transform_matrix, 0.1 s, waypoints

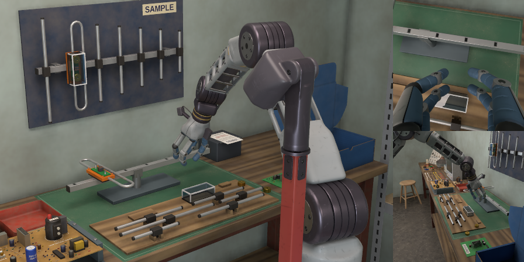R 1008 -163 123, 39 7 -92, 19 -98 0, 36, tips 18 -26 146, 18 26 146, -18 26 146, -18 -26 146. Base. Camera -452 968 806, 74 -60 -31, -63 -78 0
matrix: 0.900 0.187 0.393 1.008 0.173 -0.982 0.072 -0.163 0.400 0.003 -0.917 0.123; gripper: 0.036; thumb: 0.018 -0.026 0.146; index: 0.018 0.026 0.146; middle: -0.018 0.026 0.146; ring: -0.018 -0.026 0.146
base: 0.000 0.000 0.000

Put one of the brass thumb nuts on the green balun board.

matrix: 0.905 0.164 0.391 0.971 0.152 -0.986 0.061 -0.234 0.396 0.005 -0.918 0.098; middle: -0.018 0.025 0.147; ring: -0.018 -0.025 0.146
